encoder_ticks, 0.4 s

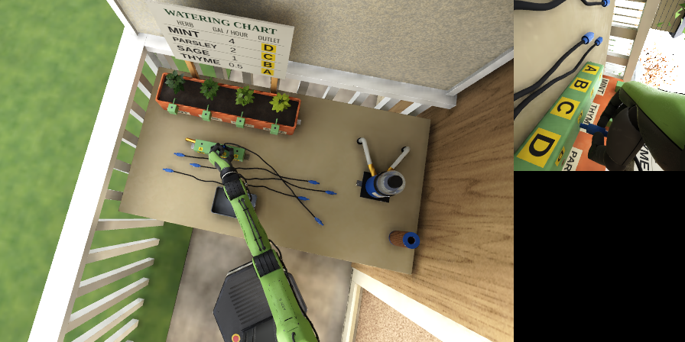R joints 42 0 53 -25 -74, 801 -204 69, 69 -58 -43, 65 76 0, 2, tips 18 33 107, 18 55 109, 7 45 62, -10 43 55. Torso joints 660. Base. Camera 475 -214 1234, 15 -6 -99, -41 -91 -1
2527,2053,2651,1763,1212,2,18,33,107,18,55,109,7,45,62,-10,43,55,660,0,0,2048

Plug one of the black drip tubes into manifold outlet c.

2524,2055,2638,1778,1212,0,16,37,103,21,43,102,7,45,63,-10,43,55,660,0,0,2048
